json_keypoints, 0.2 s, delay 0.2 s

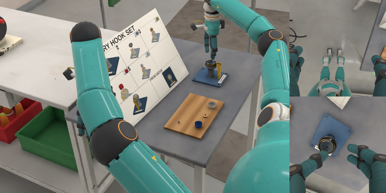R 419 -694 108, 0 0 -100, 48 -88 0, 36, tips 0 -27 145, 12 26 147, -12 26 147. L 527 -35 268, 0 0 -100, 0 -100 0, 126, tips 0 75 145, 12 -74 147, -12 -74 147. Base. Camera 11 673 955, 38 -71 -59, -91 -42 -7
{"right": {"points": [419.3, -693.9, 228.3, 406.0, -669.2, 108.3, 433.0, -718.3, 108.3], "thumb": [0.0, -27.1, 145.3], "index": [11.5, 26.1, 146.8], "middle": [-11.5, 25.9, 146.7]}, "left": {"points": [526.6, -34.9, 387.7, 526.7, -108.0, 267.8, 526.6, 38.1, 267.7], "thumb": [0.0, 75.1, 145.4], "index": [11.5, -74.0, 146.6], "middle": [-11.5, -74.0, 146.6]}, "base": [0.0, 0.0, 0.000]}

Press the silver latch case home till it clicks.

{"right": {"points": [419.0, -694.7, 217.2, 405.6, -670.0, 97.2, 432.7, -719.2, 97.2], "thumb": [0.0, -26.7, 145.4], "index": [11.5, 26.5, 146.9], "middle": [-11.5, 25.7, 146.6]}, "left": {"points": [526.8, -35.2, 387.5, 527.0, -108.3, 267.6, 526.8, 37.8, 267.5]}, "base": [0.1, 0.2, 0.000]}
